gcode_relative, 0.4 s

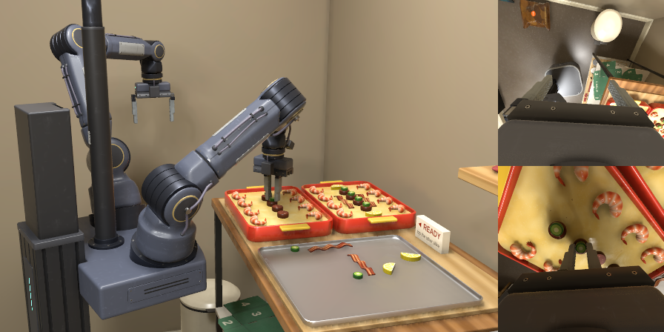R 494 3 74, 0 0 -100, 42 -91 0, 20. L 310 433 265, 0 0 -100, 96 -27 0, 110. Base. Camera -488 -1331 601, 54 80 -25, 83 -56 0

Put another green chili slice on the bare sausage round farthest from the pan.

T1 G91 G1 X0.0 Y0.0 Z0.0 A0.0 B0.0 C0.0 S33.3
